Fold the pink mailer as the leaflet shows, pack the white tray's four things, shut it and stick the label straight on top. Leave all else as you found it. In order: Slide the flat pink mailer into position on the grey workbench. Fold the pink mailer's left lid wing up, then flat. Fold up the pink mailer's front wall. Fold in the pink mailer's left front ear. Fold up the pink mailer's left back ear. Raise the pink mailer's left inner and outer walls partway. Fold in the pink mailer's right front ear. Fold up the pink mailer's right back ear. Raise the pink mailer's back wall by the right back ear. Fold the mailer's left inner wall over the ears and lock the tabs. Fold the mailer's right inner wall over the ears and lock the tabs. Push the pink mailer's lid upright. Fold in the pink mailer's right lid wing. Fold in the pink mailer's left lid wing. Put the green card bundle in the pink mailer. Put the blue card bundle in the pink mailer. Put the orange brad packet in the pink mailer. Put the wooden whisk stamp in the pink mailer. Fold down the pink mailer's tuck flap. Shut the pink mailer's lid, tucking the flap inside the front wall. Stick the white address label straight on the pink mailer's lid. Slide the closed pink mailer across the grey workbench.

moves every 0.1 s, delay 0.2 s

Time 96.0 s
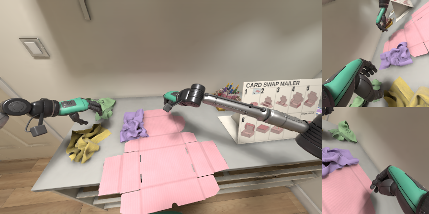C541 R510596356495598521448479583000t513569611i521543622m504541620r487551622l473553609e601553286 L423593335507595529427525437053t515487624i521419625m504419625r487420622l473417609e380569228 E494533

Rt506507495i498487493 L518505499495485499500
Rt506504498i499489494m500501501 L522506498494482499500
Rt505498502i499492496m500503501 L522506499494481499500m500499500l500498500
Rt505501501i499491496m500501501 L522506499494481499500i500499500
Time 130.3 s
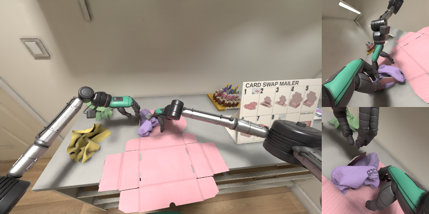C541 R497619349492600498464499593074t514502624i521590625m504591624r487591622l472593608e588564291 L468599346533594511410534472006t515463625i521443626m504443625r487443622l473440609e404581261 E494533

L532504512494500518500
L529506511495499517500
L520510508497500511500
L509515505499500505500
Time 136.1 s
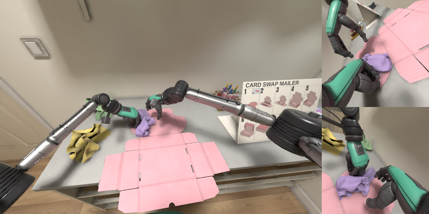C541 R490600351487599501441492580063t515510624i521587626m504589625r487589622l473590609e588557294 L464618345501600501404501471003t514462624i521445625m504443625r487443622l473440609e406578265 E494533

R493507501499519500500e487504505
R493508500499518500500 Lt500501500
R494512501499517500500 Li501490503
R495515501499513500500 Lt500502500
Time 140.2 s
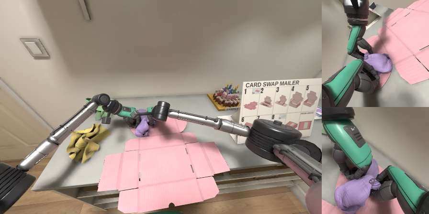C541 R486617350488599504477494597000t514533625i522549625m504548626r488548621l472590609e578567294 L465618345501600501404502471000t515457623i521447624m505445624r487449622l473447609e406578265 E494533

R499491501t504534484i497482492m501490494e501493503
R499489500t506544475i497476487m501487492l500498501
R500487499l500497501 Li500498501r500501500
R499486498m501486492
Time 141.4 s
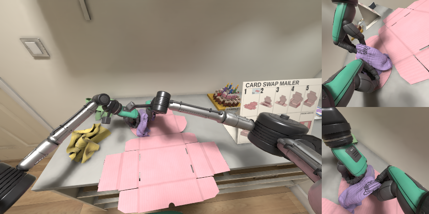C541 R485604348488599504477494597000t515536625i521550626m504549626r487549622l472586610e579562296 L465618345501600501404501471000t515457623i521447624m505445624r487450622l473447609e406578265 E494533

R497490493497498501500l500499500 L495516499500500496500
R497486492497497502500 L495516499500500494500
R497487492497497502500 L496517499500500494500
R497487492496497501500 L496518499500500494500
R497487492496497501500 L497519499500500494500
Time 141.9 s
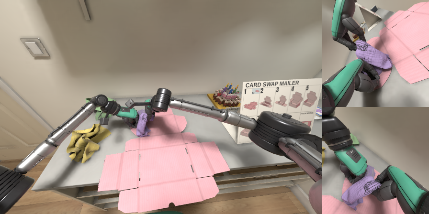C541 R484600345486599500474496597000t515536625i521550626m504549626r487549622l472585610e580561297 L464619345509600502405509471000t515456622i521446625m505444625r487450622l473447609e405580263 E494533

R498487493497497502500e503492501
R498488493497498502500 L499519499499500499500
R499492497
R499499500
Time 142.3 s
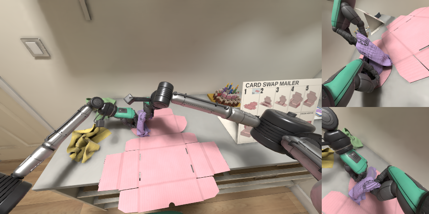C541 R483594341484599496470499596000t515537624i521551626m504549626r487548621l472585610e581558297 L464619345516599504406516471000t515454622i521445625m505444625r487450622l473447609e405581261 E494533

hold
hold
hold
hold
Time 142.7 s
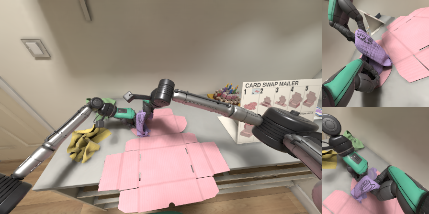C541 R483593339483598494470500595000t515538624i521551626m504549626r488547621l472585610e581558297 L464619345516599504406517471000t515454622i521445625m505443625r487450622l473447609e405581261 E494533

R500501503
R500501504
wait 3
R496498503 L500520499
R492494503 L500522499
R489491503 L500524499
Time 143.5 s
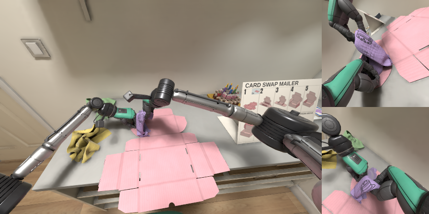C541 R483592340483598494470500595000t515538624i521551626m504549626r488547621l472585610e580558298 L464619345516599504406517471000t515454622i521445625m505443625r487450622l473447609e405581261 E494533

R490492503 L500526499
R503505503 L500502503499500500500
R507509504
hold
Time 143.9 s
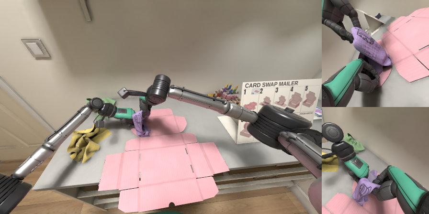C541 R479589340483598495470500595000t515538624i521551626m504549626r488547621l472585610e578557299 L464619345517598504406517471000t515454622i521444625m505443625r487450622l473447609e405581262 E494533

hold
hold
Lt498506501i500498500m499499500r500493500l499493500
Lt499507501
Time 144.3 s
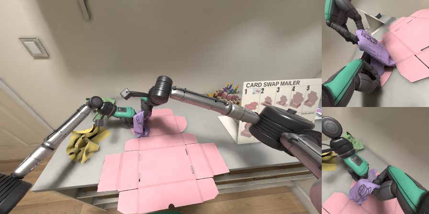C541 R481591340483598494470501595000t515538624i521551626m504549626r488547621l472585610e579557297 L464618345517599504406517471000t516458623i521445625m505444625r487450622l473447609e405581261 E494533

Lt499508501l500495500
Lt498509502
Lt498509502
R499500500 L499505499t498510503
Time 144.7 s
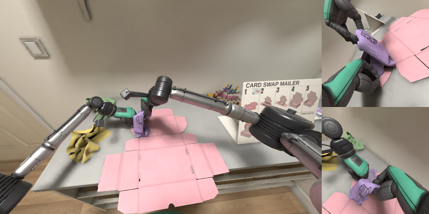C541 R481591340483598494470501595000t515538624i521551626m504549626r488547621l472585610e579557297 L464618345517599504406517471001t516459623i521443625m504443625r487443622l472441609e405581261 E494533

R498498499 L498508498t498511503
R497495499 L498511497
R496494499 L498514497t498512503
R495495499 L498517497t498514504
R496495499 L498519497t498515504
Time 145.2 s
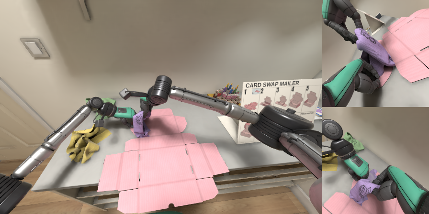C541 R480589339483598494470501595000t515538624i521551626m504549626r488547621l472585610e578557298 L464619345517598505406518471001t515459622i521443625m504443625r487443622l472441609e405581261 E494533

R496496500500500500500 L499520498t499517505
L500519498t499520505
R499500503 Lt499522505m501500500
Lt499524505
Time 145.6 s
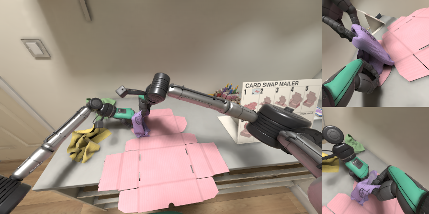C541 R479587339483598495470500595000t515538624i521551626m504549626r488547621l472585610e577557299 L463619345517598505406518471000t515456622i521443625m504443625r487443622l472441609e405582261 E494533

R500500502500500500500 Lt500525505
Lt500526505
Lt500527505
R499500503 L499520498t500528505m499500500
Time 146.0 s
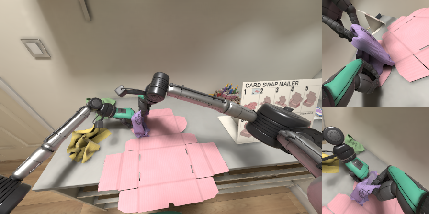C541 R479587339483598495470500595000t515538624i521551626m504549626r488547621l472585610e577556299 L464619345517598505406518471000t514457622i521443625m504443625r487443622l472441609e404582261 E494533

R499495503 Lt501529505
R499491502
R500493502 Lt501529505
R499497502t506540477 Lt501529505
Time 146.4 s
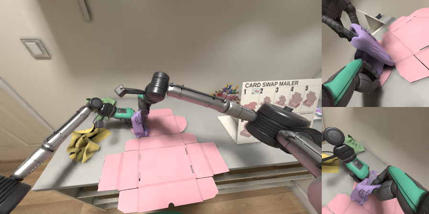C541 R479586339483598495470500596000t515538624i521551626m504548626r488547621l472585610e576556300 L464619345517598505406518471001t515458622i521443625m504443625r487443622l472441609e404582261 E494533

Lm501500500
Lt502530505
R500499502
R500494502
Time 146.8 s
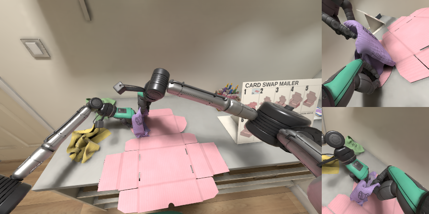C541 R478584338483598495470500595000t514542623i522551626m504547625r488547621l472585610e576555300 L464619345517598505406518471001t515459622i521443625m504443625r487443622l472441609e404582261 E494533

R500490502
R499491502
Lt502530505
Lm499500500
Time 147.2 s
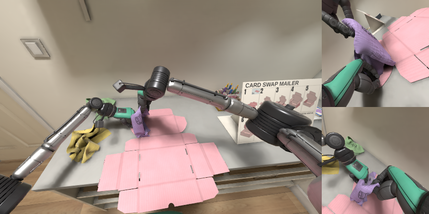C541 R479582338484599495470500595000t514542623i522551626m504547625r488547621l472585610e576554300 L464618345517598505406518471001t515459622i521443625m505443625r487443622l472441609e404582261 E494533

hold
R500496502
R500491502 Lm500500501
R500487502 Lt502530505
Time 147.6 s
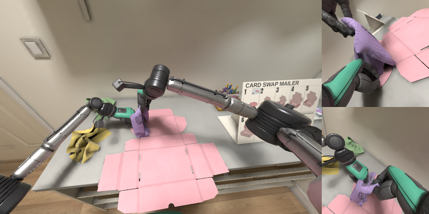C541 R479582338484599495470500595000t514542623i522551626m504547625r488547621l472585610e576554300 L464618345518598505406518471001t516459623i521443625m504443625r487443622l472441609e404582261 E494533

R500488501
Lt501531504m500499500
Lt500531504
R500495502 Lm500498500
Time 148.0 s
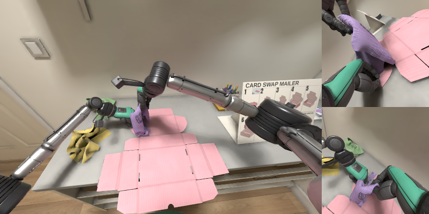C541 R479580338484599495470500595000t514542623i522551626m504547625r488547621l472585610e576553300 L464618345518598505406519471001t517460624i521443625m504444626r487443622l472441609e405581261 E494533

hold
Lt499531503i500499501
Lt499532503
hold
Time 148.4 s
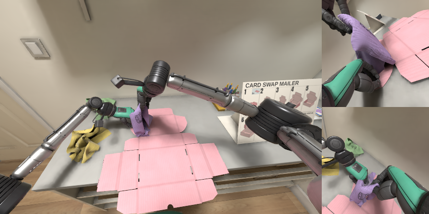C541 R479579338484599495470500595000t514542623i522551626m504547625r488547621l472585610e575553300 L464618345518598505406519471002t517460624i521444625m504443625r487443622l472441609e404581261 E494533

hold
Lt498531503i500497501
hold
Li500496501
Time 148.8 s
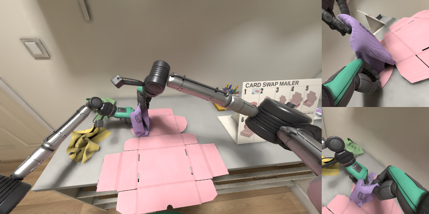C541 R479579338484599495470500595000t514542623i522551626m504547625r488547621l472585610e575553300 L464618345518598505406519471002t517462623i521445625m504443625r487443622l472441609e404581261 E494533

hold
Lt497529504i501495502
hold
Li501494502
hold
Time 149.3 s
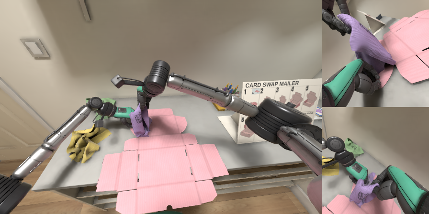C541 R479579338484599495470500595000t514542623i522551626m504547625r488547621l472585610e575553300 L464618345518598505406519471003t517462624i521445625m504443625r487443622l472441609e405581261 E494533

hold
Lt496529504i500494502
Lt495529503
Li500494502
Li500494501
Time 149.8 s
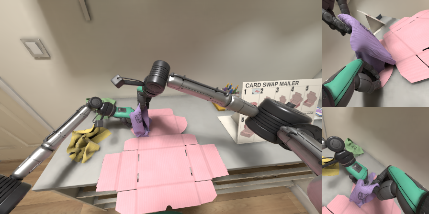C541 R479579338484599495470500595000t514542623i522551626m504547625r488547621l472585610e575553300 L464618345518598505406519471002t516460624i521444626m504443625r487443622l472441609e404581261 E494533

Lm501499501
Lt495529503i500493502
hold
Li500493502
Lt495529503
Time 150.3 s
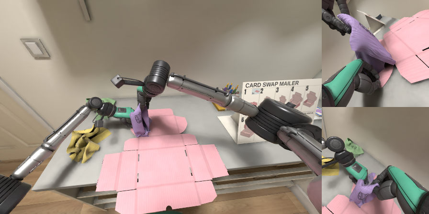C541 R479579338484599495470500595000t514542623i522551626m504547625r488547621l472585610e575553300 L464618345518598505406519471003t516462623i521444625m505443626r487443622l472441609e404581261 E494533

Li501492502m499499500
hold
hold
Lt494528503i501491502
hold
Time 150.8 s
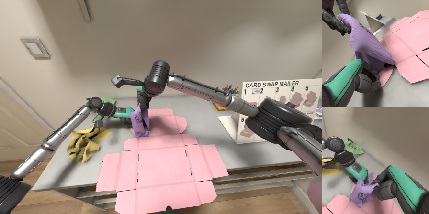C541 R479579338484599495470500595000t514542623i522551626m504547625r488547621l472585610e575553300 L464618345518598505406519471004t516462623i521444625m504443625r487443622l472441609e404581261 E494533

hold
Lt494527504i501491503
hold
hold
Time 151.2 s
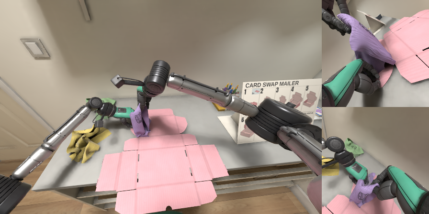C541 R479579338484599495470500595000t514542623i522551626m504547625r488547621l472585610e575553300 L464618345518598505406519471004t516462623i521443625m504443625r487443622l472441609e404581261 E494533

Lt493528503
hold
hold
hold
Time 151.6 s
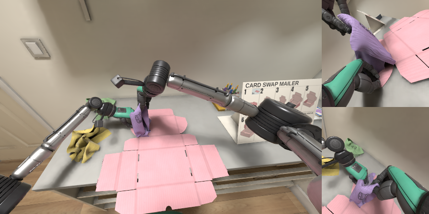C541 R479579338484599495470500595000t514542623i522551626m504547625r488547621l472585610e575553300 L464618345518598505406519471003t516461624i521443625m504443625r487443622l472441609e404581261 E494533

hold
Li500492503
hold
Lt493528503
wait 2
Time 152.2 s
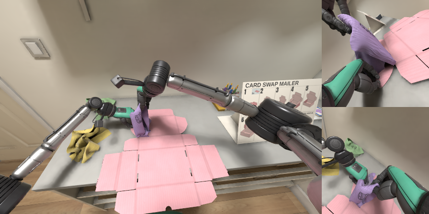C541 R479579338484599495470500595000t514542623i522551626m504547625r488547621l472585610e575553300 L464618345518598505406519471004t515462624i521444626m504443625r487443622l472441609e404581261 E494533

Li501490502
Lt493527502
Li501490501
hold
Lt493526503
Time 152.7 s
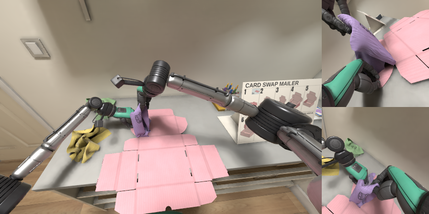C541 R479579338484599495470500595000t514542623i522551626m504547625r488547621l472585610e575553300 L464618345518598505406519471004t515462624i521443625m504443625r487443622l472441609e404581261 E494533

Lt493526503
hold
Lm501500501
Li501492503
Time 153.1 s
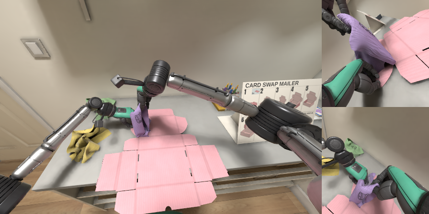C541 R479579338484599495470500595000t514542623i522551626m504547625r488547621l472585610e575553300 L464618345518598505406519471005t515462623i521442625m504443625r487443622l472441609e404581261 E494533

hold
Lt493525503m500499500
hold
hold
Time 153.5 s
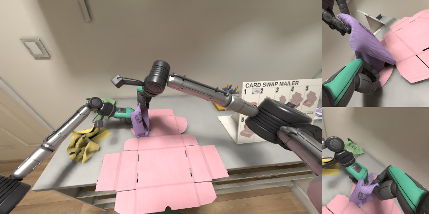C541 R479579338484599495470500595000t514542623i522551626m504547625r488547621l472585610e575553300 L464618345518598505406519471005t515462624i521443625m505443625r487443622l472441609e404581261 E494533

Lt494525503
Lm499499500
hold
Lt494524503
Li500492502
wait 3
Lt495523503
Li501493502
hold
Lm501500500
Lt496522503
hold
hold
Li500494502
hold
hold
Lt496521503m499500500
hold
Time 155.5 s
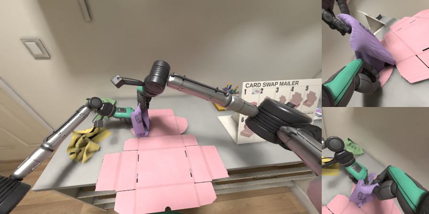C541 R479579338484599495470500595000t514542623i522551626m504547625r488547621l472585610e575553300 L464618345518598505406519471005t515463624i521443626m505443625r487443622l472441609e404581261 E494533

Lm499500501
hold
Lt497520504i500494502
hold
hold
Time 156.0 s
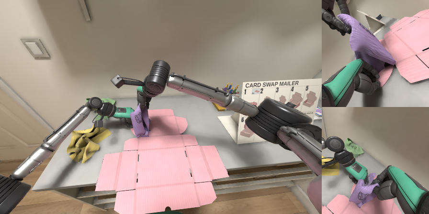C541 R479579338484599495470500595000t514542623i522551626m504547625r488547621l472585610e575553300 L464618345518598505406519471005t514463624i521443626m503443626r487443622l472441609e404581261 E494533

Lt498521502i500495501m501500499
hold
Li501496501
Lt498521502
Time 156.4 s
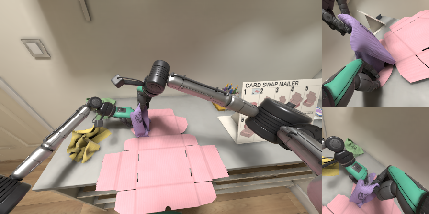C541 R479579338484599495470500595000t514542623i522551626m504547625r488547621l472585610e575553300 L464618345518598505406519471004t514462625i521442626m504444625r487443622l472441609e404581261 E494533

hold
hold
Li500496501
Lt498519503
Lm499499501
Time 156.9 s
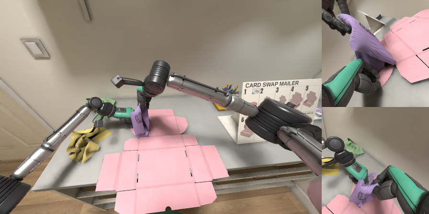C541 R479579338484599495470500595000t514542623i522551626m504547625r488547621l472585610e575553300 L464618345518598505406519471006t515464624i521443626m504443625r487443622l472441609e404582261 E494533

Lt498518503
Li500496501
Lt499518503m500499500
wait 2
Lt499517504
Li500497501
hold
Lt499517503m501500500
hold
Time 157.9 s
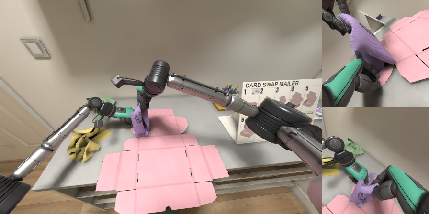C541 R479579339484599495470500595000t514542623i522551626m504547625r488547621l472585610e576553300 L464618345518598505406519471005t515462624i521442626m504443626r487443622l472441609e404581261 E494533

Li500499500
hold
Lt500515502
hold
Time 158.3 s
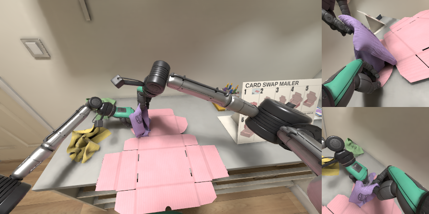C541 R479579338484599495470500595000t514542623i522551626m504547625r488547621l472585610e575553300 L464617345518598505406519471007t515464625i521442625m505443625r487443622l472441609e404581261 E494533

Li500499501
Lt500514501m499500499
hold
Lt500513502m499500500
